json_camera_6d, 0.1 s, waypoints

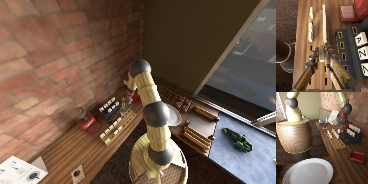R -165 206 962, -38 87 31, -77 -49 42, 13. Base. Camera 1043, 0 -65 -76
{"arm": {"position": [-0.165, 0.206, 0.962], "rotation": [-0.515, 0.079, -0.853, -0.767, -0.487, 0.418], "gripper": 0.013}, "base": [0.000, 0.000, 0.000]}

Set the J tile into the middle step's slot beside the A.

{"arm": {"position": [-0.215, 0.198, 0.956], "rotation": [-0.520, 0.072, -0.851, -0.754, -0.506, 0.418], "gripper": 0.000}, "base": [0.001, 0.000, 0.000]}
